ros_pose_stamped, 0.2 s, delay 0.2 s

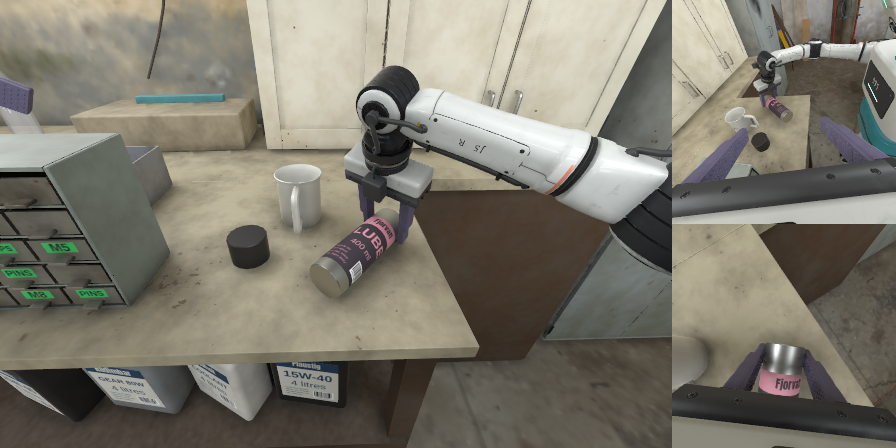R 602 -112 35, 32 -14 -94, -63 -77 -10, 63. L 375 263 291, 28 -81 -51, -96 -27 -9, 128. Camera 159 -3 339, 83 -2 -55, -3 -100 0
right_pose: {position: {x: 0.6021, y: -0.1115, z: 0.0349}, orientation: {x: 0.923, y: -0.341, z: 0.177, w: 0.009}}
right_gripper: {position: 0.0633}
left_pose: {position: {x: 0.3755, y: 0.2632, z: 0.2907}, orientation: {x: 0.681, y: -0.540, z: 0.416, w: 0.266}}
left_gripper: {position: 0.1280}

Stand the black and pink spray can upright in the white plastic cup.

right_pose: {position: {x: 0.5887, y: -0.0991, z: 0.1184}, orientation: {x: 0.925, y: -0.339, z: 0.169, w: 0.039}}
right_gripper: {position: 0.0603}
left_pose: {position: {x: 0.3750, y: 0.2635, z: 0.2909}, orientation: {x: 0.681, y: -0.540, z: 0.417, w: 0.266}}
